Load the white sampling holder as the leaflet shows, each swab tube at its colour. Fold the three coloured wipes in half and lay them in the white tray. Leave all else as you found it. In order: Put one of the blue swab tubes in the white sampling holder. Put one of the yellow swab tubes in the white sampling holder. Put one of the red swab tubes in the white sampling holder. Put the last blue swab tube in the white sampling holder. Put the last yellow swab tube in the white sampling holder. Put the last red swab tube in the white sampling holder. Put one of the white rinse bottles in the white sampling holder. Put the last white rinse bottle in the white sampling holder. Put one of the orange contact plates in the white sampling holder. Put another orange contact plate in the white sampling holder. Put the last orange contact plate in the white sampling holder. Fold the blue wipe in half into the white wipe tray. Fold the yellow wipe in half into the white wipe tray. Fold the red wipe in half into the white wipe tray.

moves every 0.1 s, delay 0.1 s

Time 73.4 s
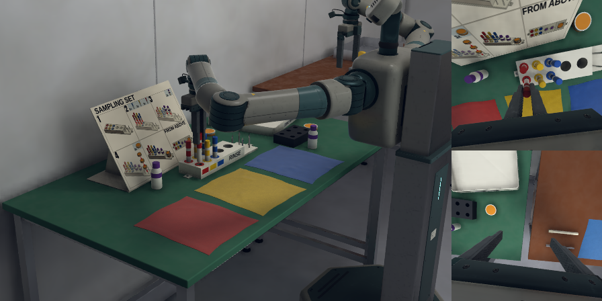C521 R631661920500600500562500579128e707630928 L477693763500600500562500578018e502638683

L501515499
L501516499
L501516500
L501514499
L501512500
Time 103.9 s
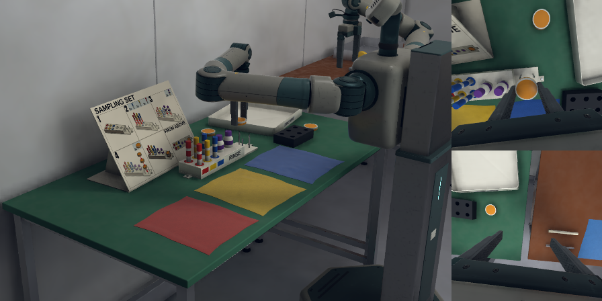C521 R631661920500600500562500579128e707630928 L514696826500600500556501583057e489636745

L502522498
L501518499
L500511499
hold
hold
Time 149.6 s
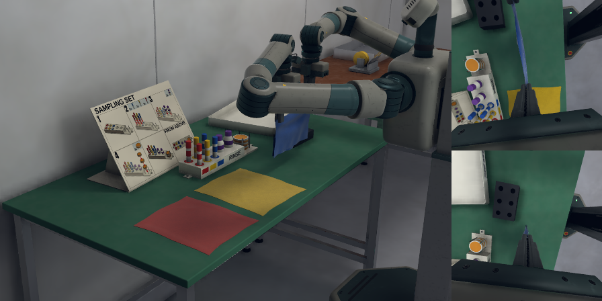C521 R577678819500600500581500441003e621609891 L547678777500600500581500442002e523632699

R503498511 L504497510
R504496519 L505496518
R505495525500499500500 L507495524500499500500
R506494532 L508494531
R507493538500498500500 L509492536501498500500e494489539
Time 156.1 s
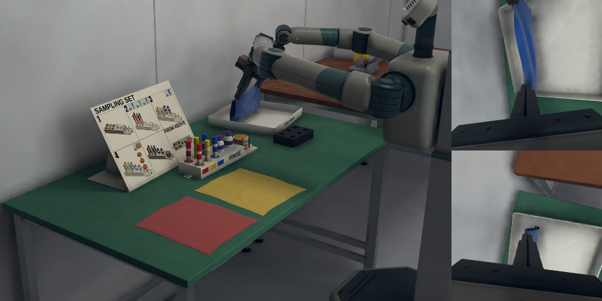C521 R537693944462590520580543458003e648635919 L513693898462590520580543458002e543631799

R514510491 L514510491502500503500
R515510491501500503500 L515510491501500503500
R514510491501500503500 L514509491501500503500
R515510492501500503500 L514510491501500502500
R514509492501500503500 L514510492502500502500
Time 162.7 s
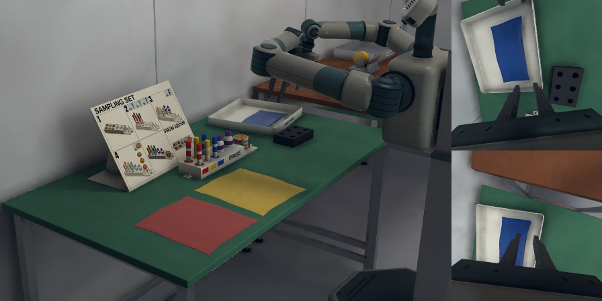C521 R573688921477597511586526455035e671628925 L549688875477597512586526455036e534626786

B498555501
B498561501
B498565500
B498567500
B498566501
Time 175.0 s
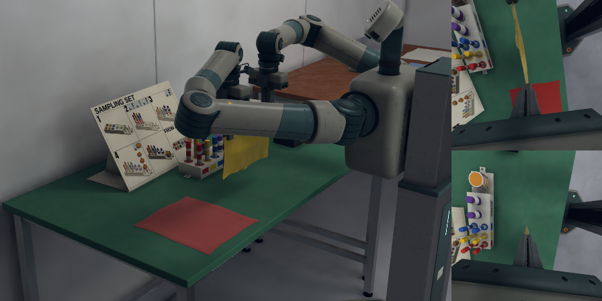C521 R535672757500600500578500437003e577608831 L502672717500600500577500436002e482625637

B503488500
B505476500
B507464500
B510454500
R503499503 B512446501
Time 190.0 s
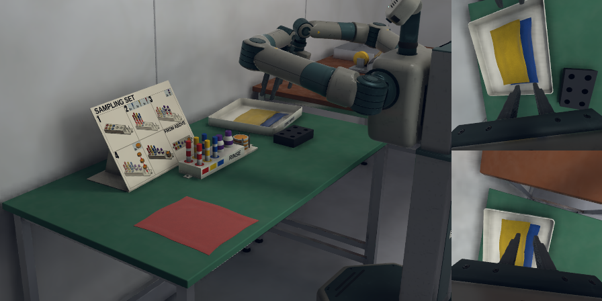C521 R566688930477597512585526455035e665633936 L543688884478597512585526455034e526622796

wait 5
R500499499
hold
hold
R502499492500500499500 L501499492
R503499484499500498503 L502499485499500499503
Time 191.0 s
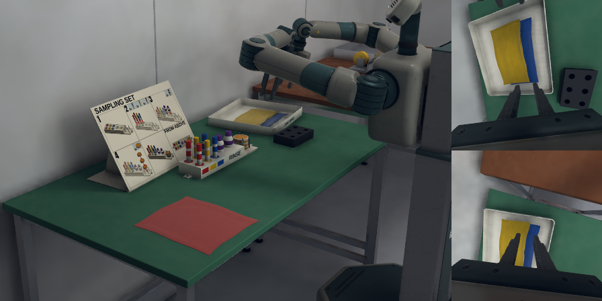C521 R566688930477597512586526455035e664632936 L543687884478597512585526455034e526622796

R505499472498501497500 L503499473498501497500
R507498462498502496503e487493496 L504498463498502496503
R509498450497502495500 L506498452497502494500
R510497441497502494503 L507498443497502493503e479499458
R512497435496502493500 L507498438496502493500e479501455
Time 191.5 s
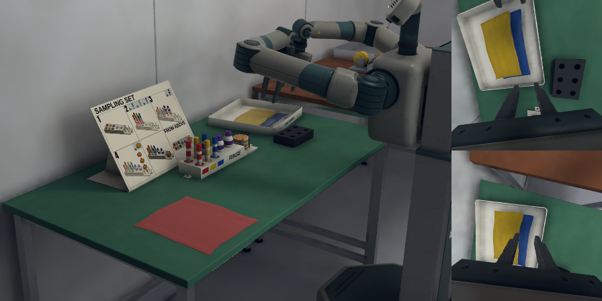C521 R568688916482598509586520453044e661630935 L544687871482598510586520453044e521622788

R512498433496502492500 L507498435495503492503e480502452
R512498433495503492500 L508498434495503492500
R512498432495503492505 L507499433495503492500
R511499432496503493500 L506500433495503493500
R509501431496502494500 L504501433496503494503
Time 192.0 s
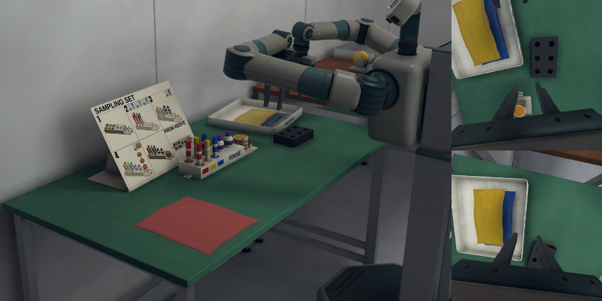C521 R573687885494600504585507448049e647627930 L546687841494600505585508448047e511623763

R506503431497502495500 L502503433496502495500
R504506432497502495500e457498477 L499506434497502495500
R501508432498503496500e455499474 L496509435497502496500
R498510434e455499471 L494511435498503497500
R496512434499502499500 L492512436
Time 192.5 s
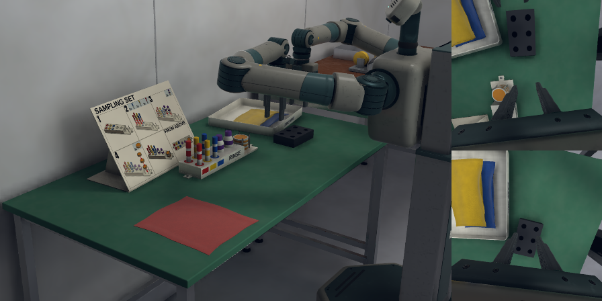C521 R573690860500600501584501445049e632626923 L545689816499600501584501445050e507626743

R495513435499502500500 L491513437499503500500e505511434
R494513436499503500500 L490513439
R494513439 L490513442499503500500
R495511447499502500500 L492511449
R496509456 L493509457
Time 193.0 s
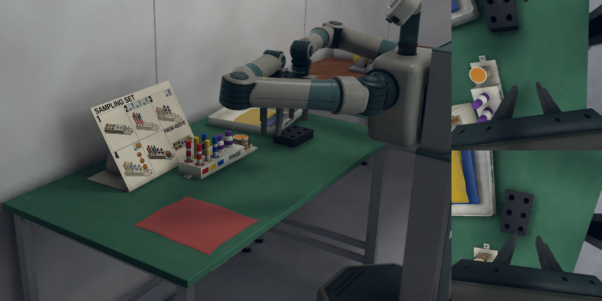C521 R570695833501600500582500443049e613627908 L541695790500600501581500442050e509631714

R498507467499501501500 L496507469499501500500
R499505477 L497504479
R500502487 L499502488
hold
hold
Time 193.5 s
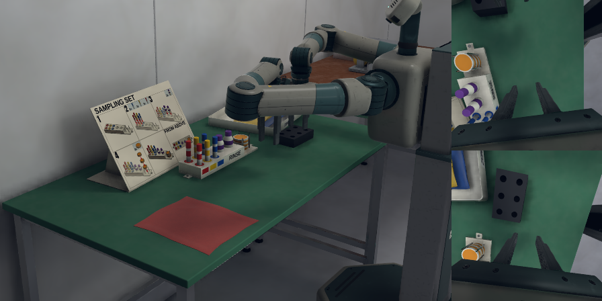C521 R569698821500600500581500442049e604628898 L538698779501600500581500441050e514635698

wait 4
R502499501 L502499502
hold
hold
R502500501
hold
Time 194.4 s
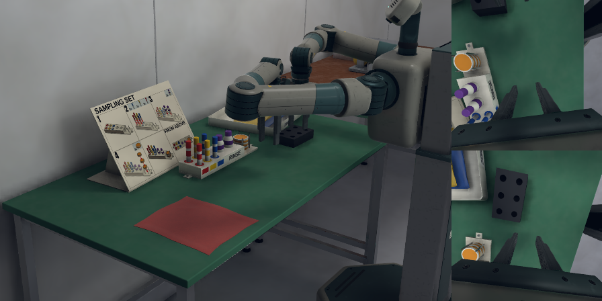C521 R569698821500600500581500442049e604628898 L538698779500600500581500441050e514635698

hold
R501499500 B500502500
B499507500
B498514500
B497521500
L501499498 B496528501
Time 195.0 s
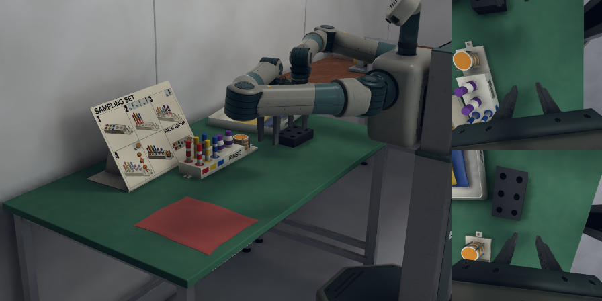C521 R568698819500600499581500442049e602628896 L537698777500600500581500441050e512635696

B495535501
B495542500
B494548500
B493553501
B492557501
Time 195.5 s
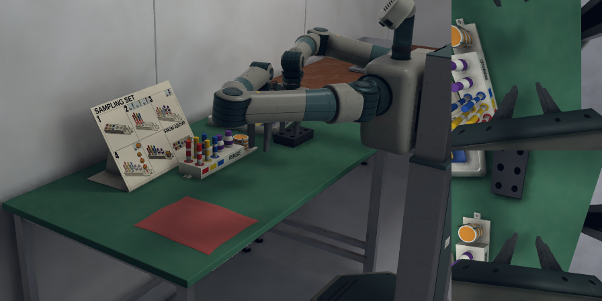C521 R556698799500600499581500442049e589628874 L526698757500600500581500441050e500635673

B492562500
B492565500
B491568501
B491570501
B490571501
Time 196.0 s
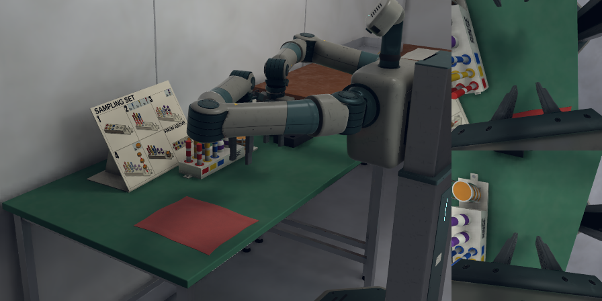C521 R541698773500600500581500442049e575628850 L510698731500600500581500441050e486635649

B490571501
B490571501
B491571501
B491569501
B492565501
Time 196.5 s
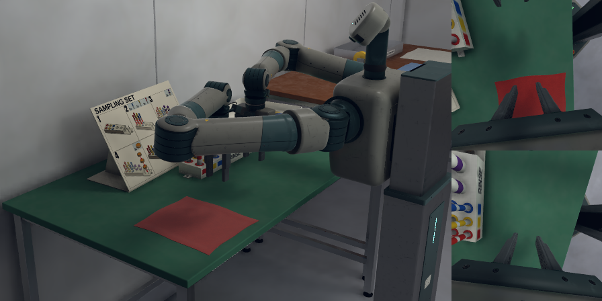C521 R522698739500600500582500442049e556628817 L492698697500600500581500442050e467635616

B492561501
R502499502500501500500 B493558500
B493554500
B494548501
B494542501
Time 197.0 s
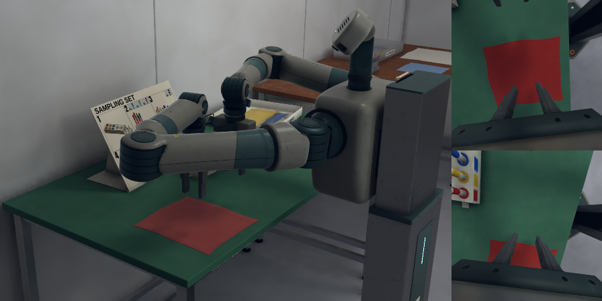C521 R505698711500600500581500442049e540628789 L475698669500600500581500442050e451635588

B495535500
B496529500
B497522500
B498514500
B499507500
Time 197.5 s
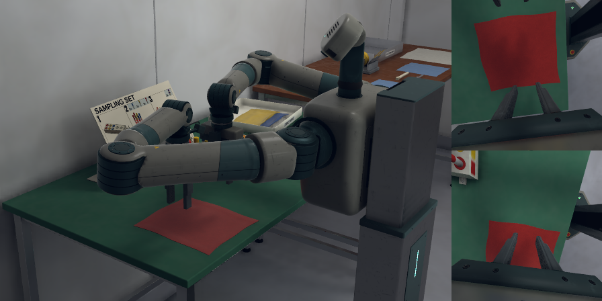C521 R496698695500600500581500442049e531628773 L467698653501600500581500442050e442635572

hold
hold
hold
hold
R500505500 L500505500
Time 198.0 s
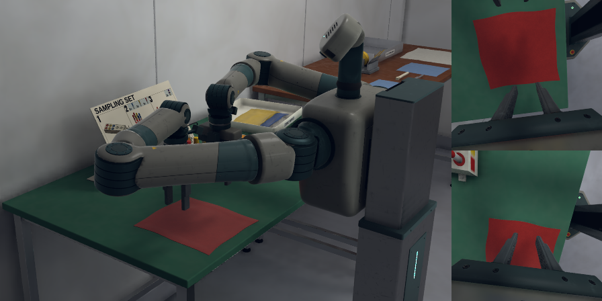C521 R496698694500600500581500442049e530628771 L466698652500600500581500442050e442635571

R500512502 L500512502
R500522504 L499522505
R499528505 L498529506
R499532504 L498532506
R499532503500501500500 L498533504500501501500
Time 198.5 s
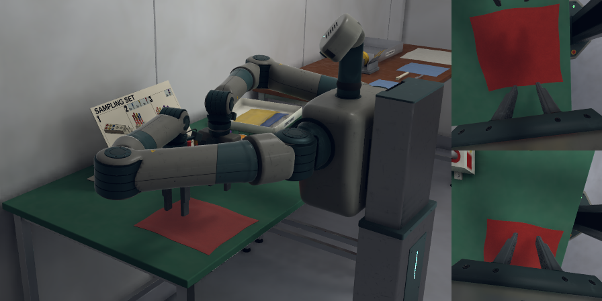C521 R495704695500600500581500442049e530633772 L465704653501600500581500442050e441638572

R500530503 L499530503
R500528502 L499527503
R500525501 L500524502
R501522500500500501500 L501521501
R501516500 L501516500
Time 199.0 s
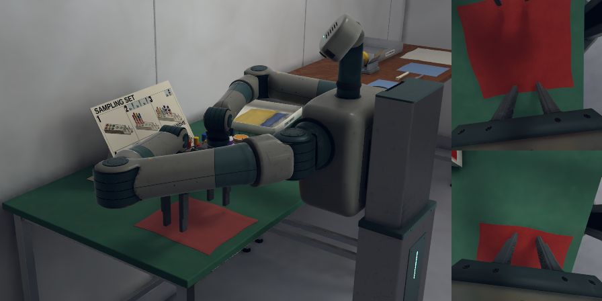C521 R494717696501600500581499441049e529641772 L464717654500600500581500441050e440645573

R502512500 L502512500
R501508500 L501508500
R501507500 L501507500
L501504500
hold
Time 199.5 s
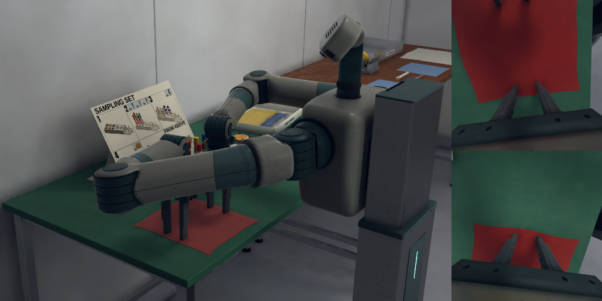C521 R494723696500600500581500441049e529645772 L464723654500600500581500441050e441648573

hold
R501503500500500500493 L501503500500500500492
hold
hold
hold
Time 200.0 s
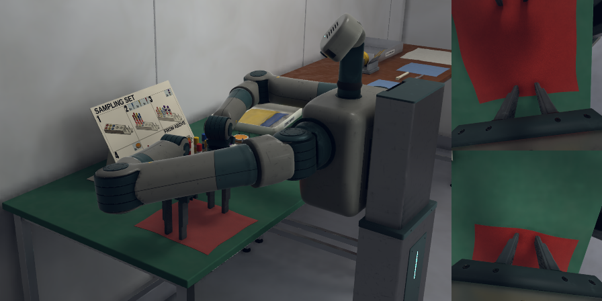C521 R494723696500600500581500441043e529645772 L464723654499600500581500441042e441648573

R501503501500500500492 L501503500500500500492
hold
R501503501500500500492 L501503500500500500492
hold
R501503501500500500492 L501503500500500500492
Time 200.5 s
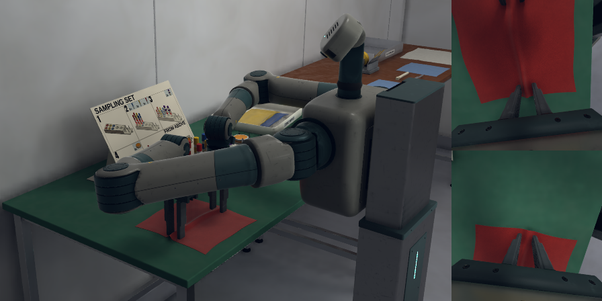C521 R494723696500600500581500441028e529645772 L464723654499600500581500441028e440648573

hold
R501503500500500500492 L501503500500500500492
hold
R501503500500500500495 L501503500500500499494
hold
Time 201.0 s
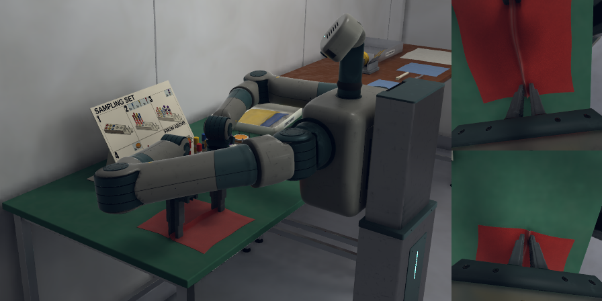C521 R494723696500600500581500441014e529645772 L464723654499600500581500441014e440648573

R501503501500500500495 L501503500
L501503500500500500495
hold
hold
hold
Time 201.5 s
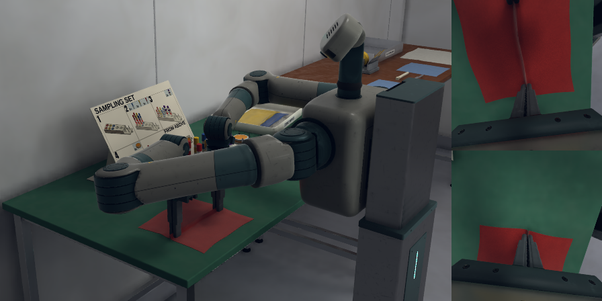C521 R494723696500600500581500441003e529645772 L464723654500600500581500441002e440648573

R501503501500500501490
hold
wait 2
R501498501 L502498500
R501493501 L502493499e500494500
R501485501 L502485500
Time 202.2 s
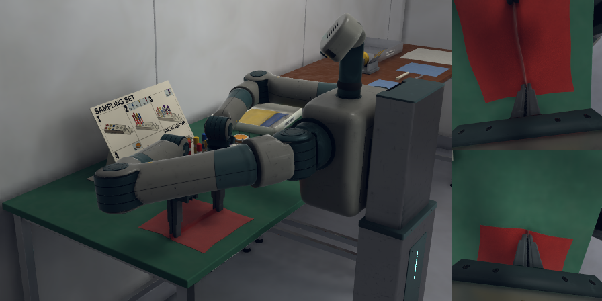C521 R494723696500600500581500441003e529645772 L464723654500600500581500441002e440648573

R502477500 L502477500
R503473500 L502473500
R502472500 L501472500
R501473500 L501472500
R501472500500500499500 L501472500
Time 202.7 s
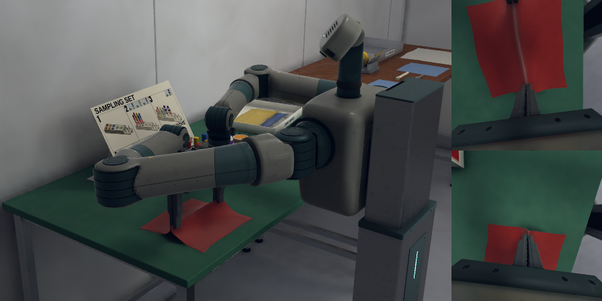C521 R494714696499600500581501441003e530639772 L464714654500600500581500441002e440643573

R501472500 L501472500
R501472500 L501471500
R501472500 L501471500
R501472501 L501472500
R501472502 L501472501
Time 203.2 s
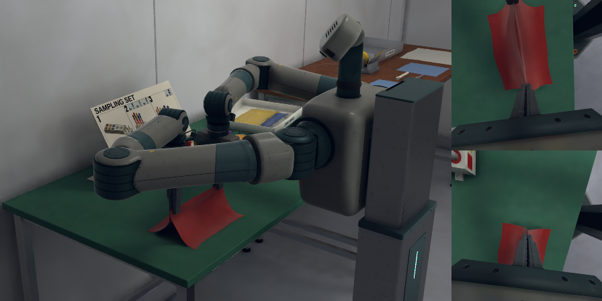C521 R494702696500600500581500441003e530631772 L464701654500600500581500441002e441637573

R500472502 L500472501e500486501
R499471502 L499470502e500485502
R499469502e504480499 L498469503e499484503
R498468503e504479499 L498468503e500484504
R497467504 L497468504
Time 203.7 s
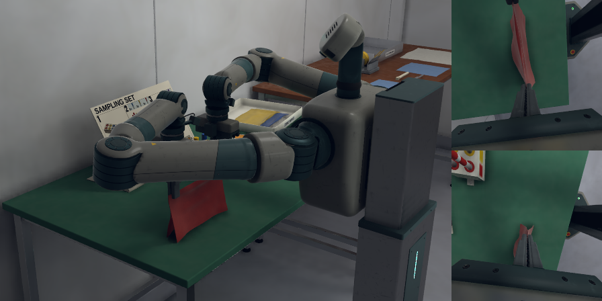C521 R493691696500600500581500441003e531625772 L463691655500600500581500441002e441632574

R496468504 L496467504
R496468505 L496468504
R496471505 L496470504
R497474504 L497474504
R498480503 L498480503
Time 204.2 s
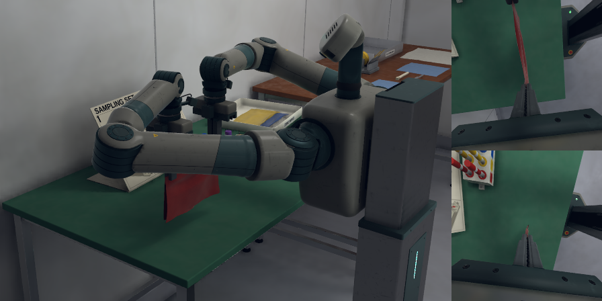C521 R491677698500600500581500441003e533616771 L461678656500600500581500441002e441625576

R499485502 L498485502
R500491501
hold
hold
hold
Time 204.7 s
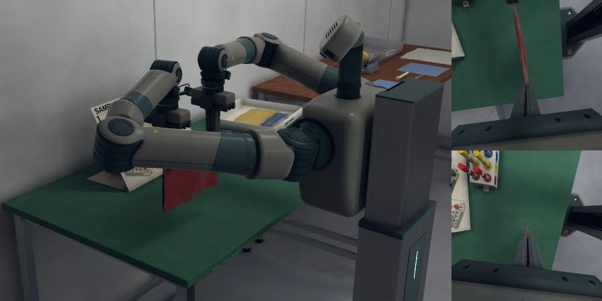C521 R490672699500600500581500441003e533613771 L460672657500600500581500441002e441623577

hold
hold
R502500501
hold
hold
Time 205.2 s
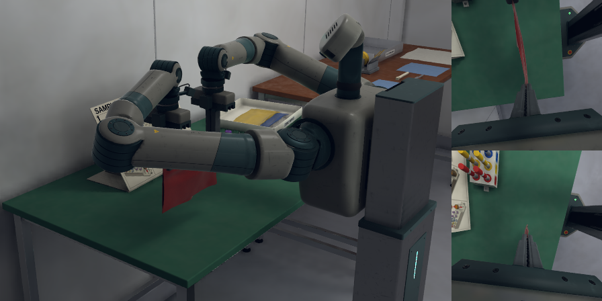C521 R490672699500600500581500441003e533613771 L460672657500600500581500441002e441623577

hold
B500499500
B501494500
B502487500
B503479500
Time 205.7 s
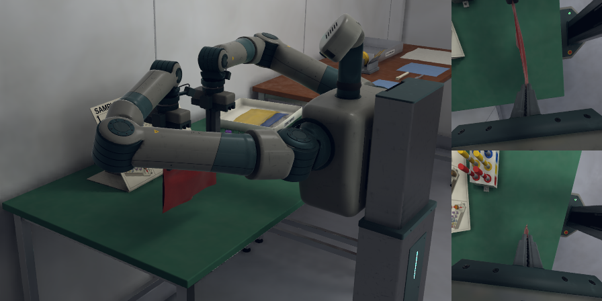C521 R491672699500600500581500441003e534613772 L460672658500600500581500441002e441623578

L503498503 B505471500
B506463500
B507456499
B508450499
B509445500
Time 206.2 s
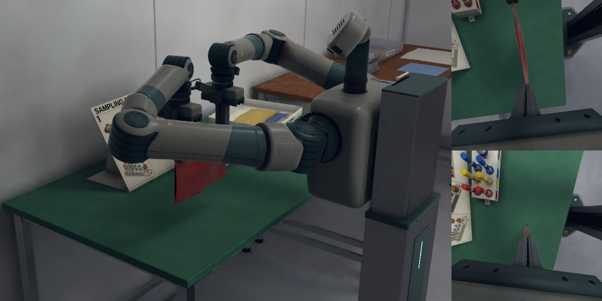C521 R499672715500600500581500441003e542613787 L468672673500600500581500441002e449623593

B510440500
B510436499
B511432499
B511430499
B511428499
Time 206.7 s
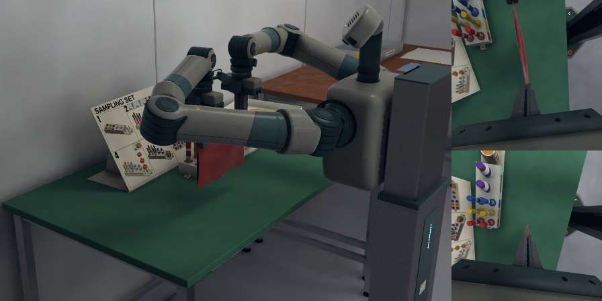C521 R514672744500600500581500441003e558613816 L484672702500600500581500441002e464623622

B511428499
B512428500
B512429500
B511430499
B511433499
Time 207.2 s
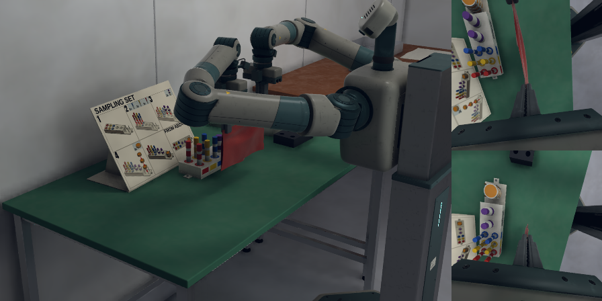C521 R532672778500600500581500441003e576613850 L502672736500600500581500441002e482623656

B510437499
B509442500
B508448500
B508454500
B507460499
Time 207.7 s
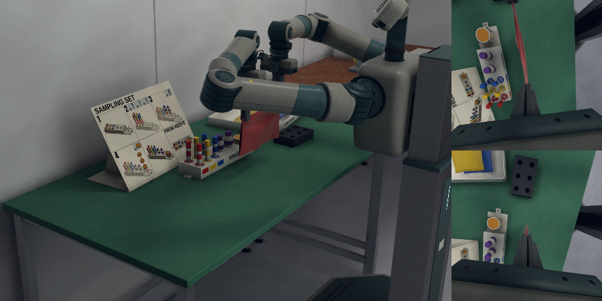C521 R548672807500600500581500441003e592613878 L518672765500600500580500441002e498623685

B505466499
B504474500
B503482500
B502490500
hold
